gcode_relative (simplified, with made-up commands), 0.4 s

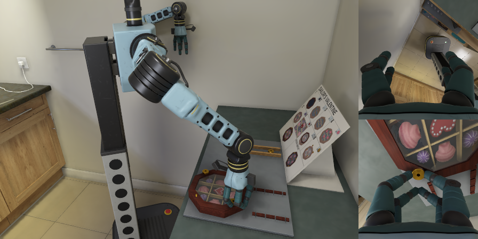R 272 -529 63, 5 -7 -100, 82 57 0, 18, tips 19 -17 131, 19 18 131, -19 6 127, -19 -5 127. L 322 358 376, 0 0 -100, 0 -100 0, 106, tips 19 61 131, 19 -61 131, -19 -61 131, -19 61 131. Base. Camera -32 -1072 662, 20 87 -44, 97 -24 -4

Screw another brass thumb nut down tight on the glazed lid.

T1 G91 G1 X-0.4 Y-0.4 Z0.0 A0.1 B0.0 C-1.7 S3.7
T2 G91 G1 X0.0 Y0.0 Z0.0 A0.0 B0.0 C0.0 S106.0
